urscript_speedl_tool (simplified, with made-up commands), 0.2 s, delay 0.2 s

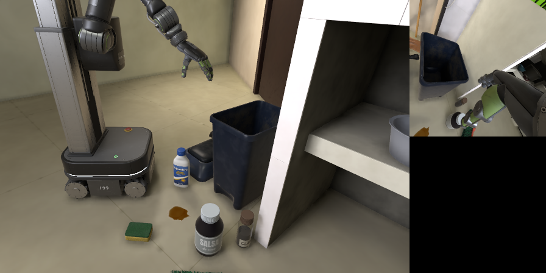R -18 238 891, 0 100 1, 98 0 -18, 83, tips 16 -2 113, 25 100 110, 7 102 114, -11 102 110, -29 98 91. Camera 934, 2 49 87, 100 -4 0

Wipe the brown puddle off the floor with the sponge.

speedl(in_tool([-0.088, -0.056, 0.146, 0.09, -0.03, 0.51]), a=5)
rq_move(0)
set_thumb([0.000, 0.000, 0.000])
set_index([0.000, 0.000, 0.000])
set_middle([0.000, 0.000, 0.000])
set_ring([0.000, 0.000, 0.000])
set_little([0.000, 0.000, 0.000])
